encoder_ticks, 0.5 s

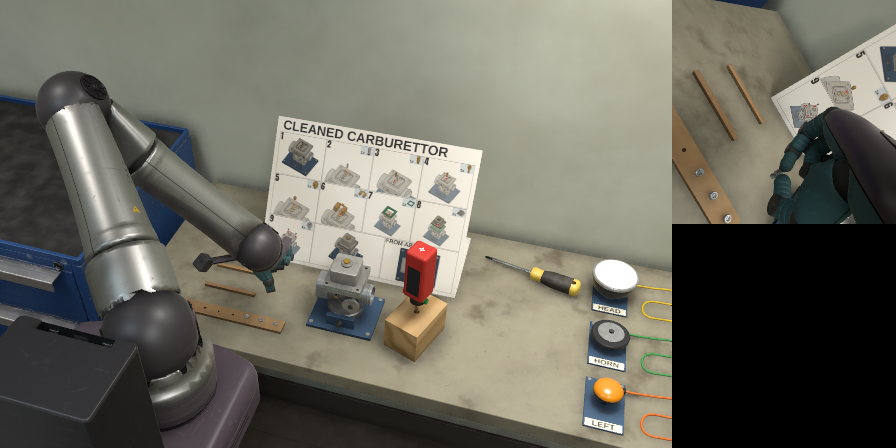R joints -43 66 -48 125 -36 -54 42, 479 26 84, 10 -13 -99, 91 42 3, 0, tips 18 35 106, 19 54 107, 7 44 67, -10 41 60, -21 40 54. Torso joints 808. Base. Camera -445 -399 1097, 72 23 -65, 30 -95 0
1561,2798,1506,3472,1639,1435,2526,0,18,35,106,19,54,107,7,44,67,-10,41,60,-21,40,54,808,0,0,2048

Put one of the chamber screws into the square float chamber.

1782,2745,1377,3324,1278,1266,2534,0,18,38,105,20,51,106,7,44,68,-10,42,60,-21,40,54,808,0,0,2048
